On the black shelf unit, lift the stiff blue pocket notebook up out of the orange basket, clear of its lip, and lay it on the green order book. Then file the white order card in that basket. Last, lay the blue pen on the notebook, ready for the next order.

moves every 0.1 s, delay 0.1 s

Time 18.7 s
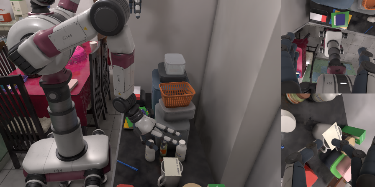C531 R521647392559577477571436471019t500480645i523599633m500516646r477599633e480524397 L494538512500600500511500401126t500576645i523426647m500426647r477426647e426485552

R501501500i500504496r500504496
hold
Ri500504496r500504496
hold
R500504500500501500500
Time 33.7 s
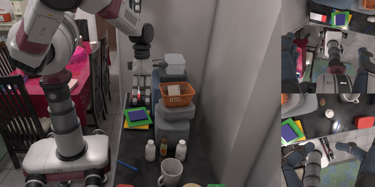C531 R503602418505599488487489401037t500465633i523599632m500520631r477599632e454502375 L494538512500600500511500401126t500576645i523426647m500426647r477426647e426485552

R475524476501506501500t500506499
R478528478501506501500t500505501m500498500
R481531480501506501500t500507501
R484534482501506501500t500505500
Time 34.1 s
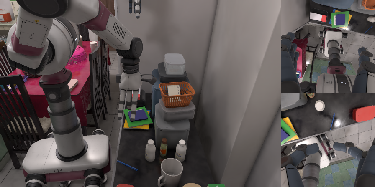C531 R492612408503599490480491403026t500474629i523599632m500517631r477599632e450505366 L494538512500600500511500401126t500576645i523426647m500426647r477426647e426485552

R486536484501506501500t500505500
R489538486501505501500t500500499m500499500
R492539488501505501500t500501499i500503498m500496498r500503498
R495540491501506500500t500503500i500504497m500499500r500504497
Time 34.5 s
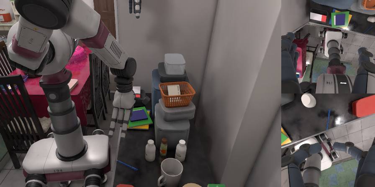C531 R486627401501600491472492404021t500479629i523599632m500517631r477599632e453510363 L494538512500600500511500401126t500576645i523426647m500426647r477426647e426485552

R497541493501506500500t500502499i500503497m500497499r500503497
R499541494501506500500t500503500i500502498m500502501
R500542495501506501500i500502498r500502498
R501542496501505500500
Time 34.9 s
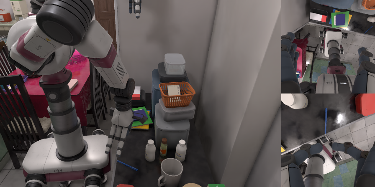C531 R485644398500600493464493407017t500480628i523600631m500515630r477600631e462520364 L494538512500600500511500401126t500576645i523426647m500426647r477426647e426485552

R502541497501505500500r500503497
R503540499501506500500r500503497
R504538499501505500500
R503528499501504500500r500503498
